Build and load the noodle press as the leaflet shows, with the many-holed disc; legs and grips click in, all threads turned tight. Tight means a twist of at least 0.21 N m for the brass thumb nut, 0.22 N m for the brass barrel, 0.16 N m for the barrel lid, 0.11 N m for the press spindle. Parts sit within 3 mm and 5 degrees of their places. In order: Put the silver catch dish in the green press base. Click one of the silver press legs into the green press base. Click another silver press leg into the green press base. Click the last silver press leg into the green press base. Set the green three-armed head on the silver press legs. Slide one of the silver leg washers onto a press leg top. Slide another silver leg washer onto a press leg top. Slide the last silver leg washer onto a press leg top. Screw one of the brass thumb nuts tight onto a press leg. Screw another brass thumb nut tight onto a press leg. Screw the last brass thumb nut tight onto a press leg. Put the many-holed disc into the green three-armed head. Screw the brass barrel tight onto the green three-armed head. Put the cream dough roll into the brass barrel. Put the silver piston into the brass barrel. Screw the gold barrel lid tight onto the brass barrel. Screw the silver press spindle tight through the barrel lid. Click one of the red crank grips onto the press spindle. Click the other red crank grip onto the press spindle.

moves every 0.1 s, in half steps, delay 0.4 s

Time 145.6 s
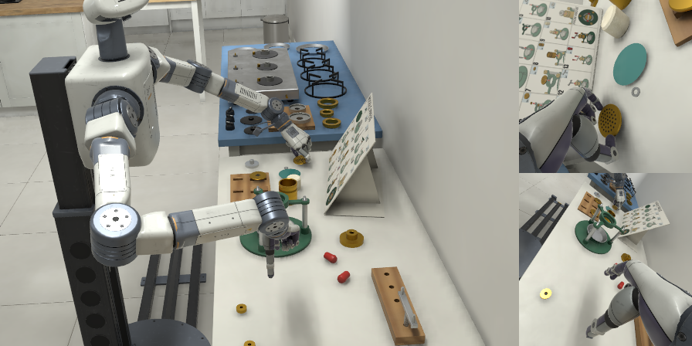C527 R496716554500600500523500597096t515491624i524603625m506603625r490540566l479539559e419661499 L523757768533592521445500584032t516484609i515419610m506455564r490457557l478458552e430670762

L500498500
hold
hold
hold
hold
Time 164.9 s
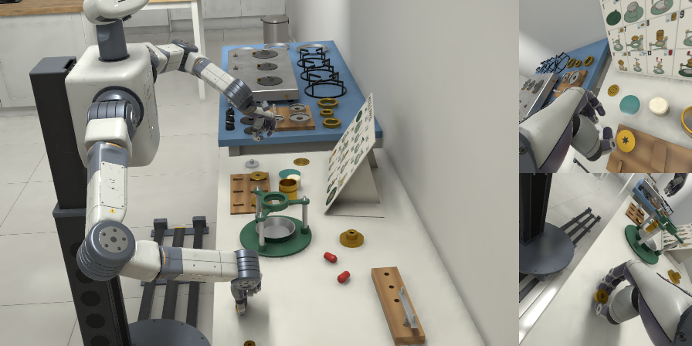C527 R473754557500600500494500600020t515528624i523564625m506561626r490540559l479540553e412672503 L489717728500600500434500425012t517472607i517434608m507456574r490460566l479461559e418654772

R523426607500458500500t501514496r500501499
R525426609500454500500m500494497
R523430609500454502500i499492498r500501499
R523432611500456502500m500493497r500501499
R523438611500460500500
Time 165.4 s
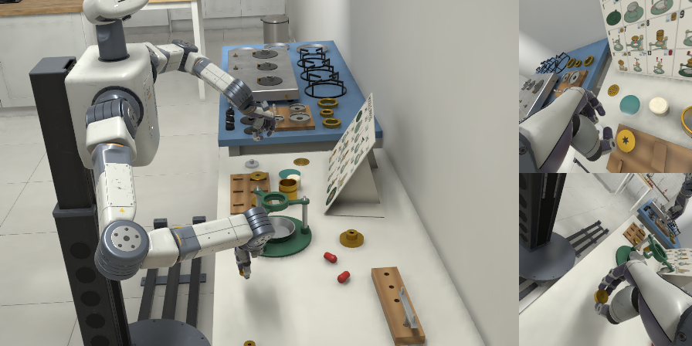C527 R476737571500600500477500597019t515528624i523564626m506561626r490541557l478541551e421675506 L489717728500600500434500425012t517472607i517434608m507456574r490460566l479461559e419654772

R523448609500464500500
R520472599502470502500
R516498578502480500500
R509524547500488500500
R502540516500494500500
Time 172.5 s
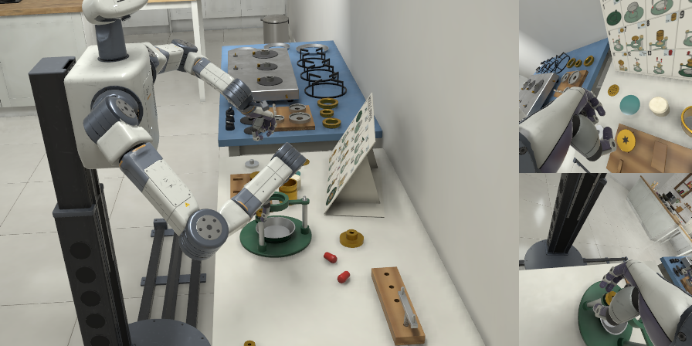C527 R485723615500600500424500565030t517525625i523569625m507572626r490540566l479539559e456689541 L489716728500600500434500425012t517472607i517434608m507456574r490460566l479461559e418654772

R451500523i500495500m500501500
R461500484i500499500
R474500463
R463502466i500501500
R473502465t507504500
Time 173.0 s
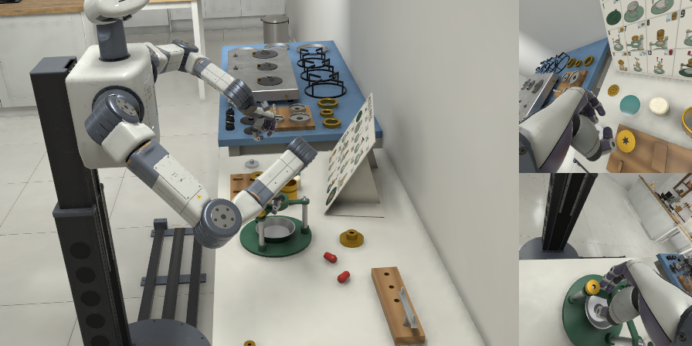C527 R491723625500600500424500565030t515525624i524571625m506568625r490540566l479539559e462689551 L489717728499600500434500425012t517472607i517434608m507456574r490460566l479461559e418654772

R509500449t508508499
R531498451t503506499
R523500474t500501500
hold
Rm500499500
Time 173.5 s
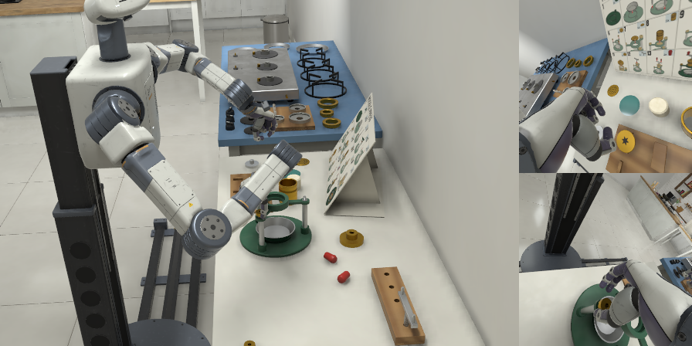C527 R481723619500600500424500565034t514520625i524569625m506569625r490540566l479539559e456691543 L489717728499600500434500425012t517472607i517434608m507456574r490460566l479461559e418654772

hold
R506500515t499500500m500498500
R518500538
R535500554m499498499
R553500552m498493498
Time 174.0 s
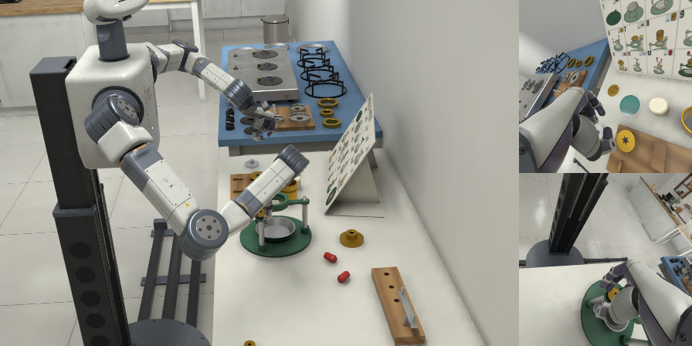C527 R485723613500600500424500565031t516525624i524569625m506571626r490540566l479539559e456689539 L489717728500600500434500425012t517472607i517434608m507456574r490460566l479461559e418654772

R532502544m499491498
R480502540i498491499m500498500
R450500519m500501500
R462498482i500499500
R474500463i500501500
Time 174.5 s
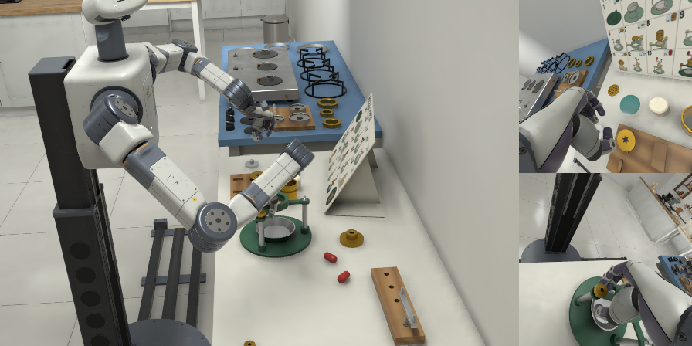C527 R491723622500600500423500564034t515524624i525577626m506570625r490540566l479539559e462689548 L489717728500600500434500425012t517472607i517434608m507456574r490460566l479461559e418654772

R463502468t504501500
R473502465t507504500
R509500449t508509499
R536498464t504506499
R539500512t500501500
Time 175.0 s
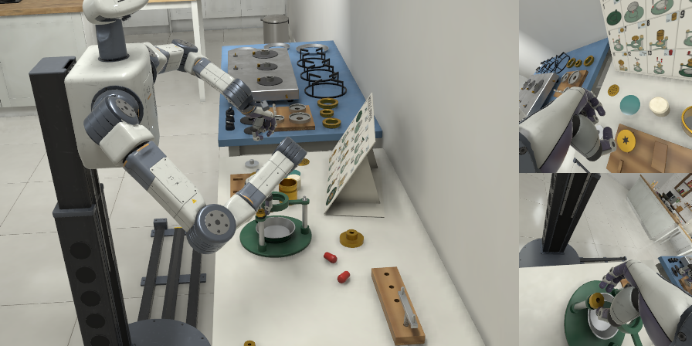C527 R485723623501600500424501565033t509521625i524568625m506569625r490540566l479539559e459690547 L489717728500600500434500425012t517472607i517434608m507456574r490460566l479461559e418654772

R540502544
R553500548m499493499
R532500542498502498500m499492499
R478502542t499500500i498491499m500498500
R450502521m500501500
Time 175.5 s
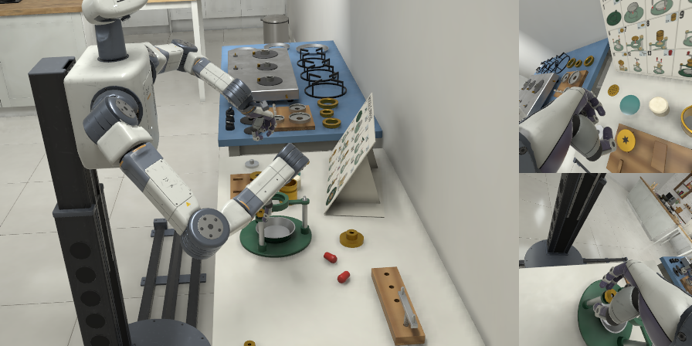C527 R485723615500600500424500564031t517525624i524569625m507573626r490540566l479539559e458689543 L489716728500600500434500425012t517472607i517434608m507456574r490460566l479461559e418654772

R464498482i500499500
R474498463
R463502468
R473502465t507504500
R509500449t508509499
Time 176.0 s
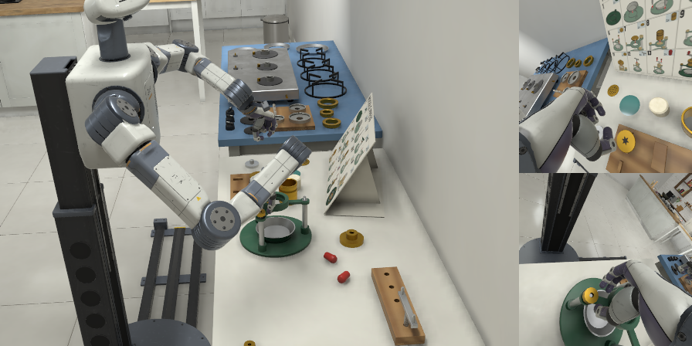C527 R487723627500600499424501565029t515525624i523569625m506568625r490540566l479539559e461690551 L489717728499600500434500425012t517472607i517434608m507456574r490460566l479461559e418654772

R538498466t504506499
R539500512t500501500
R540502544
R551500548m499493498
R532500542t499499500m499492498
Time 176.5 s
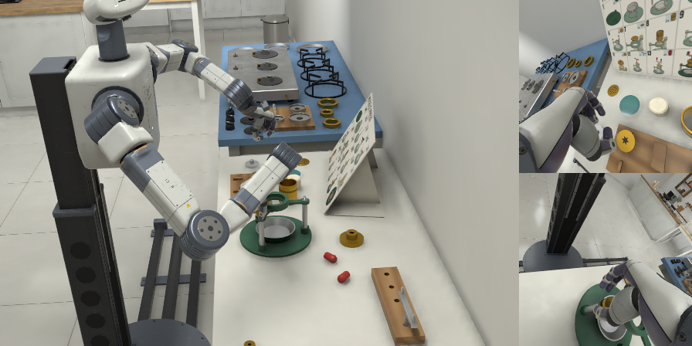C527 R482723618501600499424501565032t515522625i523569625m506570625r490540566l479539559e456690541 L489717728500600500434500425012t517472607i517434608m507456574r490460566l479461559e418654772

R480502542i498491499m500497500
R449502523i499495499m500500501
R461498484i500499500
R476498463i500501500m500501500
R463500466t504501500
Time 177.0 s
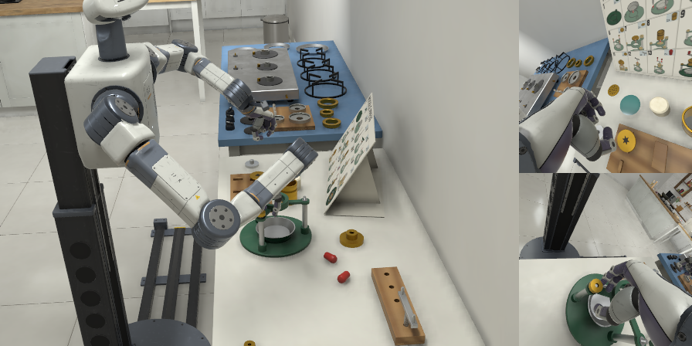C527 R492723624500600499424501565032t516525624i524573626m506569625r490540566l479539559e463689550 L489717729500600500434500425012t517472607i517434608m507456574r490460566l479461559e418654772

R474502463t507505500
R509500449t507509500
R538498466t502505500
R539500512t499501500
R540502544
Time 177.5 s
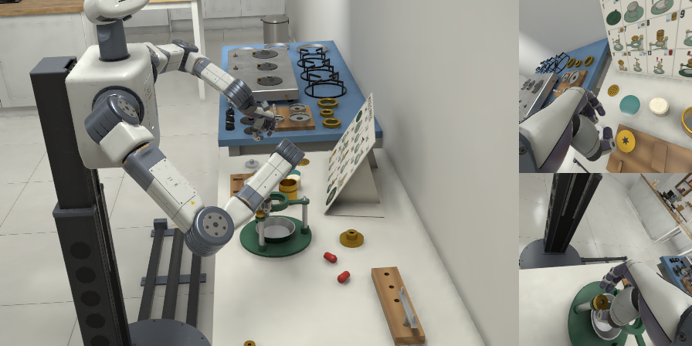C527 R483723621501600499424501565037t510517625i523569625m506569625r490540566l479539559e457691545 L489717728499600500434500425012t517472607i517434608m507456574r490460566l479461559e418654772

R553502548t499499500m498493498
R532500542m499492498
R478500542i499491499m500498500
R450500521i500495499
R464500482i500499500
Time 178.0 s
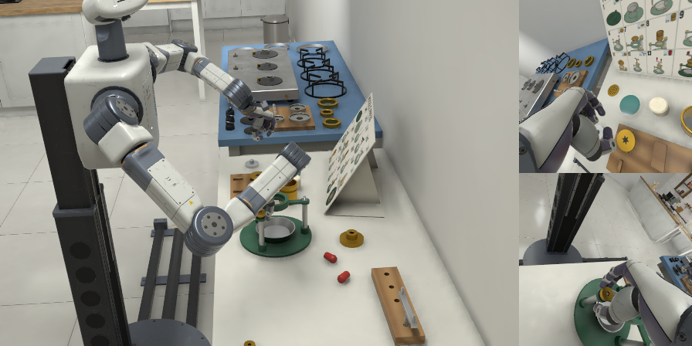C527 R488724619500600499423500564034t515525625i524572626m507575627r490540566l479539559e459689546 L489716728500600500434500425012t517472607i517434608m507456574r490460566l479461559e418654772

R476500463m500501500
R463500468
R470502477t507504500
R502502480t507509499
R529500493t503508499
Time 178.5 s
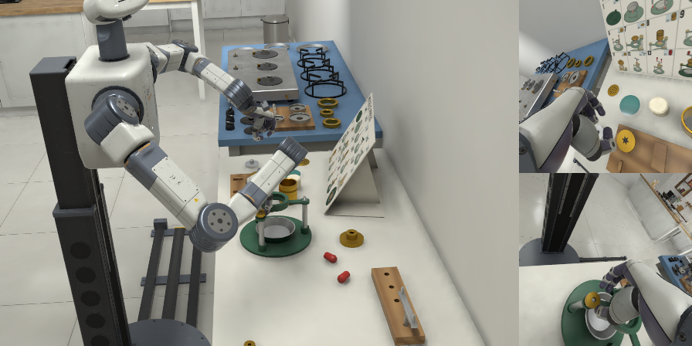C527 R486724626501600499424501565030t513524625i524568625m506569625r490540566l479539559e460691549 L489717728500600500434500425012t517472607i517434608m507456574r490460566l479461559e418654772

R531500507t500502500
R521500514t498499500
hold
hold
hold
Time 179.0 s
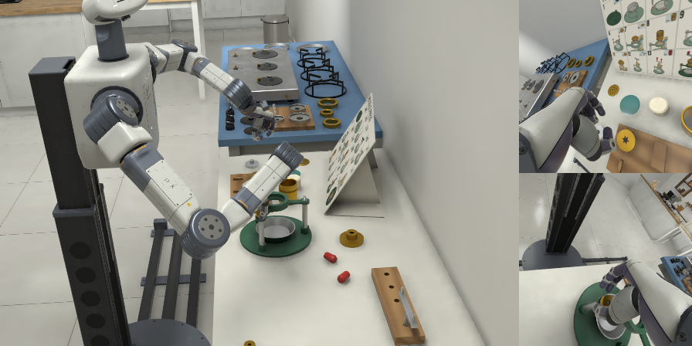C527 R484724619501600499424501565029t517525624i524569626m506569625r490540566l479539559e457690544 L489716728500600500434500425012t517472607i517434608m507456574r490460566l479461559e418654772

hold
R500502500500502500500
R500502500500504500500
R498500500500506500500t500505500i500495500m500495500
hold
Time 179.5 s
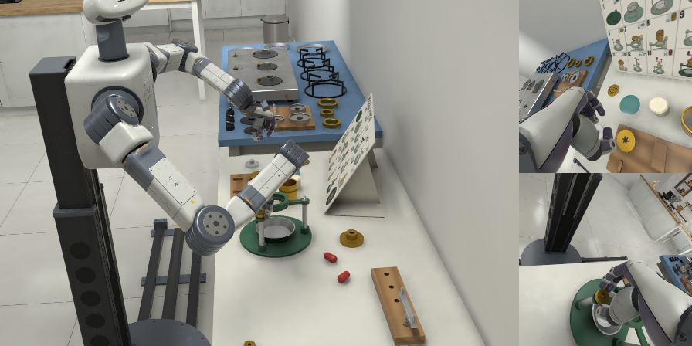C527 R486724621500600499424501565030t515524624i524569626m506569625r490540566l479539559e459690546 L489717728500600500434500425012t517472607i517434608m507456574r490460566l479461559e418654772

Rt500505500i500494500m500495500
Rt500499500i500494500m500494500
Rt500501500i500499500m500499500
Rt501517495i499492497m499492496r500500499l500500499
Rt503533487i498486494m499486493r500500497l500500497
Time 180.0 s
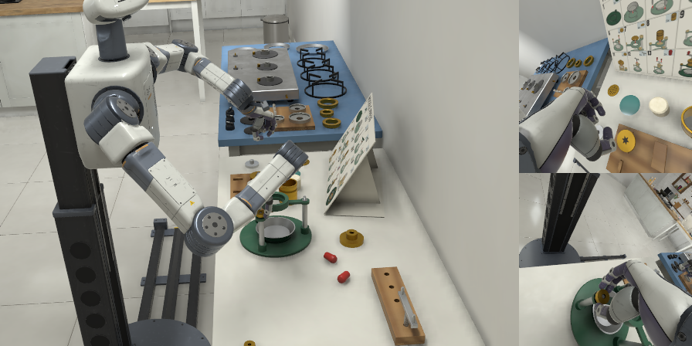C527 R486724621500600499426501567026t515526624i524567626m506567625r490540566l479539559e458690545 L489717728500600500434500425012t517472607i517434608m507456574r490460566l479461559e418654772

Rt505542479i497480492m499480490
R500500500500508500500i497480492r500500497
R500500500500522500500i496480492m499479490r500500497l501501498
R500500500500532500500l501501498
R500500500500536500500r500500497l501501498
R500500502500536500500r500500497l500500498
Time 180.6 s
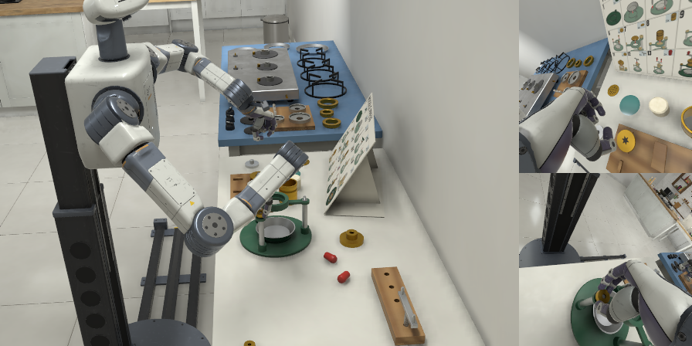C527 R486724621500600499426501568018t516531624i524562625m506564625r490540563l479539557e458690545 L489717728500600500434500425012t517472607i517434608m507456574r490460566l479461559e418654772

R502500502500536500500
R502500502500536500500i498479491r500501498l500500498
R502500502500536498500
R502500502500536498500
R500500502500536500500t503539480i495481492r499501499l500501499
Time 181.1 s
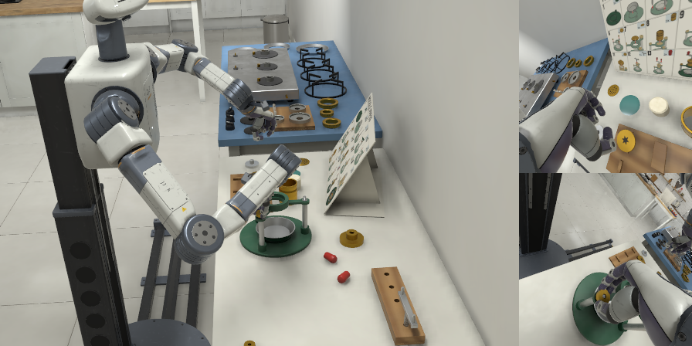C527 R486724620500600499450501587017t516531624i523562625m505563625r490540559l479540554e453692541 L489717728500600500434500425012t517472607i517434608m507456574r490460566l479461559e418654772

R502500502500536500500
R502500502500536500500
R502500502500536500500r500501499
R502500502500536500500
R502500502500536500500
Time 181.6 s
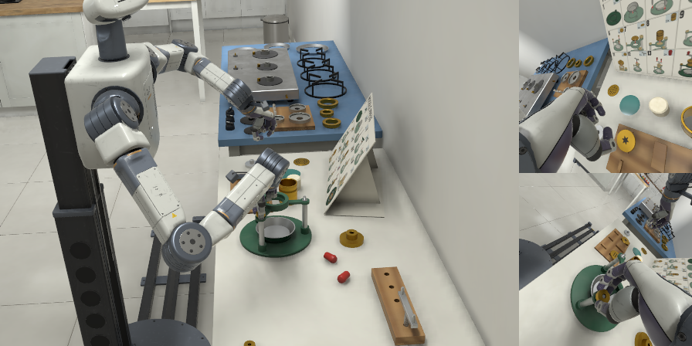C527 R486724621500600499481501598017t516531624i526560625m505564625r490541557l479541552e446694536 L489717728500600500434500425012t517472607i517434608m507456574r490460566l479461559e418654772

R502500502500536500500
R502500502500536498500
R502500502500536498500
R504500500500536500500
R504500502500536500500
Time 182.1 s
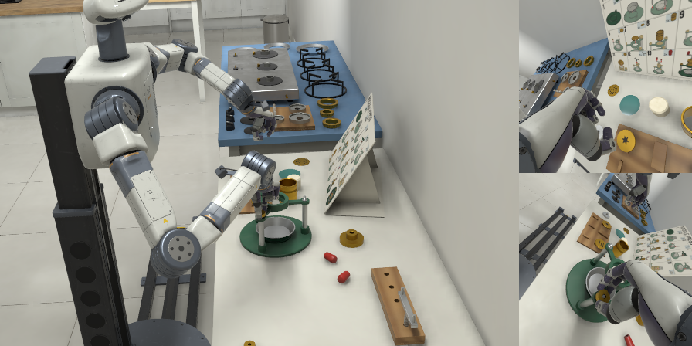C527 R486724621499600500515501599017t516531624i526560625m505564625r490542556l478541551e440696533 L489717728500600500434500425012t517472607i517434608m507456574r490460566l479461559e418654772

R504500502498536500500
R504500500498538500500
R504500500500536500500
R504500500500536500500
R504500500500536500500
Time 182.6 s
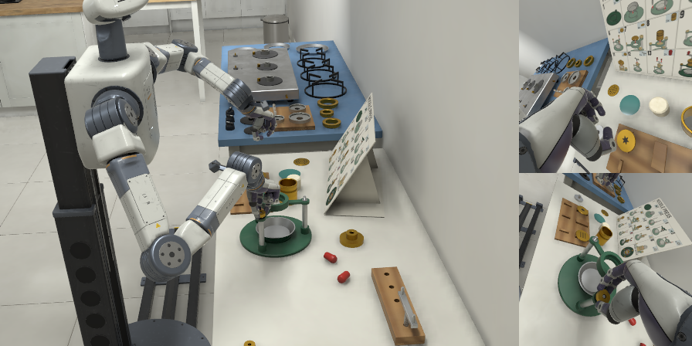C527 R486724621499600500547500588017t515531624i526560625m505564625r490542556l478541551e434700533 L489717728500600500434500425012t517472607i517434608m507456574r490460566l479461559e418654772

R504500500498538500500
R504500500498536500500
R504500500498536500500
R504500498498530500500t508540480i494482492m500478489r500501499
hold
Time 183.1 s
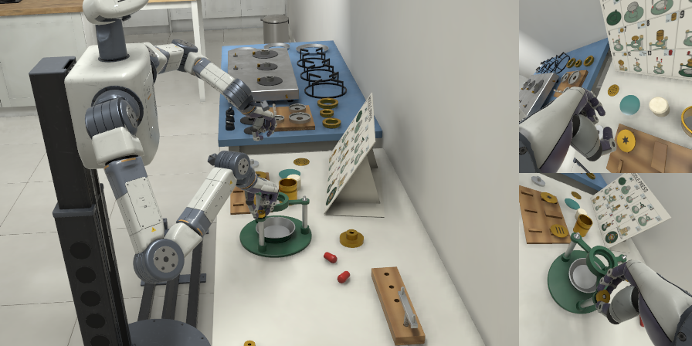C527 R486724621499600501574500567017t514531624i526560624m505564625r490542556l478541551e429705538 L489717728500600500434500425012t517472607i517434608m507456574r490460566l479461559e418654772

hold
Ri498482492m494480490
hold
R502500498t505522493i499491497m497490496
R502500500500500500500t500499500i499500500m503499500
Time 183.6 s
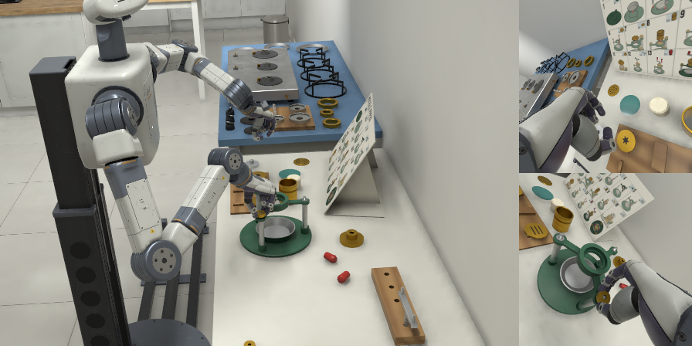C527 R486724622499600501587500549017t512530624i522560624m511564625r490543556l478541551e426709544 L489717728500600500434500425012t517472607i517434608m507456574r490460566l479461559e418654772

Rt500497500i499503500m504501500
R500502500t500496500i499504500m502504500
Rt501491499i500511500m501510499r500499502l500499502
Rt502488499i500517500m500512499r500497503l500499504
Rt502492500i500512501m498508500r500498506l500499503
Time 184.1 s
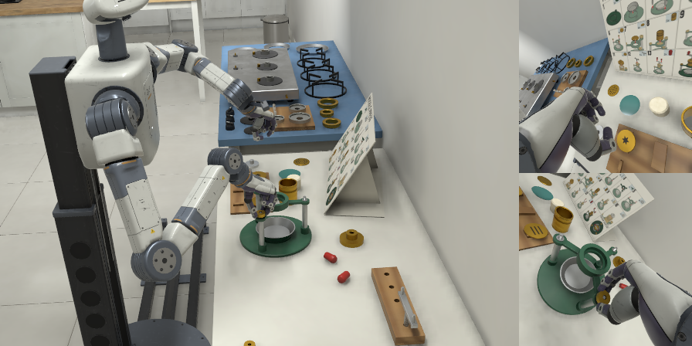C527 R486724622499600501587500549020t512528624i524560625m510565626r490543556l478541551e426709544 L489717728500600500434500425012t517472607i517434608m507456574r490460566l479461559e418654772

R500500500500492500500t502497501i500505501m498502500r500499504l501499505
R502500496500466500500t501501501m496499501r500500503
R503498494500440500500m497499500r500500502l501499504
R503498494502430500500t501501500r500500502l500500502
R502500498502426500500r500500502
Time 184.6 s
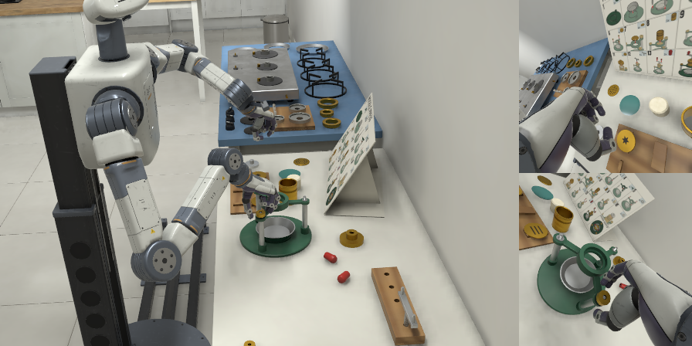C527 R486724622499600501587500549045t513516623i524575625m511577625r490540559l478540554e426709544 L489717728500600500434500425012t517472607i517434608m507456574r490460566l479461559e418654772

R502500500500426500500r500500502l500500501
R500500500500426500500r500500502
R500500500502426502500r500500502
R500500498502426502500
R500500500500426500500
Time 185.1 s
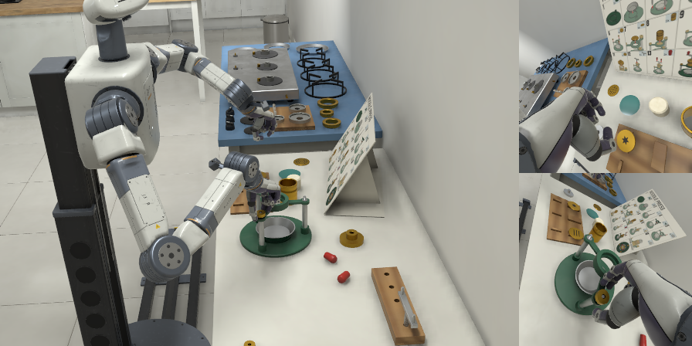C527 R486724621499600500547500588043t515517624i524575626m507576625r490540564l479539559e433701534 L489717728500600500434500425012t517472607i517434608m507456574r490460566l479461559e418654772

R500500500500426500500
R502498500500426500500
R500498500500428500500
R500500500500428502500
R500500500500434502500
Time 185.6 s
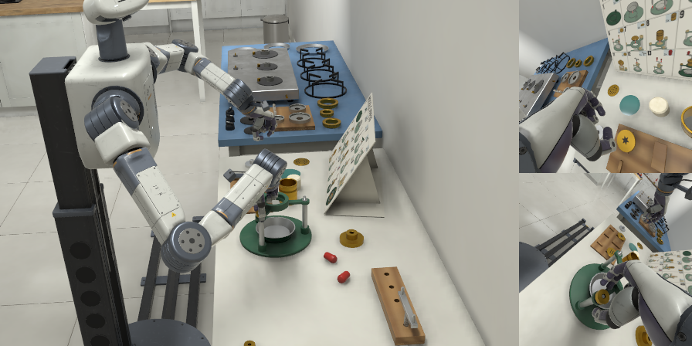C527 R486724621499600499486500599043t515518624i524575626m507576625r490540566l479539560e446693534 L489717728500600500434500425012t517472607i517434608m507456574r490460566l479461559e419654772

R502500500500460500500
R500500500500486500500
R498500500500498500500
hold
R502500500500502500500
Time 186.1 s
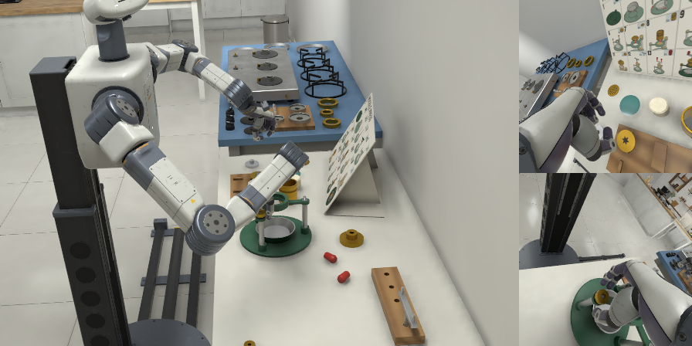C527 R486724621499600499425500566043t515517624i524575626m507576625r490540566l479539560e459688544 L489717728500600500434500425012t517472607i517434608m507456574r490460566l479461559e419654772

R502500500500504500500
R500500498500506500500
hold
R500500500500502500500
R500500500t500501500i500498500m500499500
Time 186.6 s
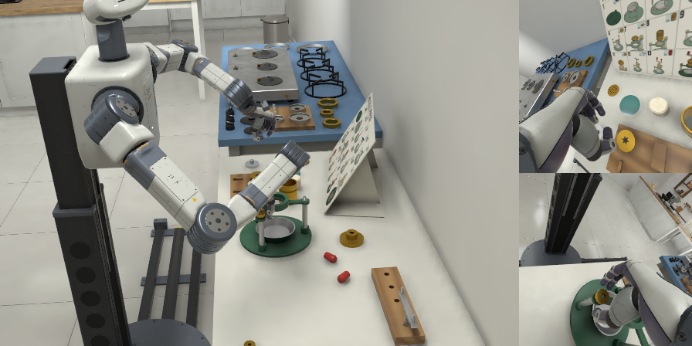C527 R486724621499600499424500565043t515517624i524575626m507576625r490540566l479539560e460688545 L489717728500600500434500425012t517472607i517434608m507456574r490460566l479461559e418654772

Rt500505500i500494500m500495500
hold
Rt500505500i500494500m500495500
Rt500504500i500494500m500495500
Rt500504500i500494500m500495500
Rt500504500i500494500m500495500
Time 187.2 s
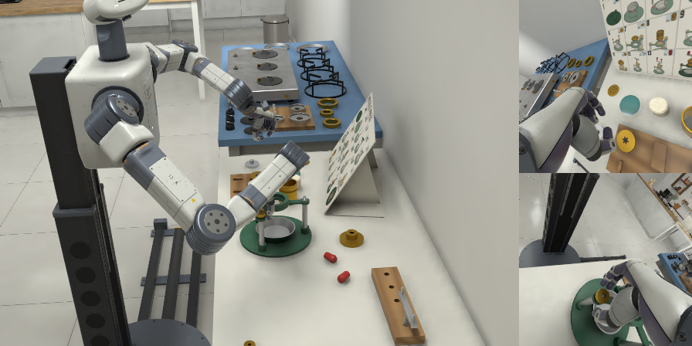C527 R486724621499600499426500567041t515519624i524573626m507574625r490540566l479539560e460688544 L489717728500600500434500425012t517472607i517434608m507456574r490460566l479461559e418654772

Rt500504500i500498500m500495500
Rt500505500m500495500
Rt500505500m499500500
Rt500509498i499492498m499495498
Rt502524491i498484495m499487494r500500497l500500498
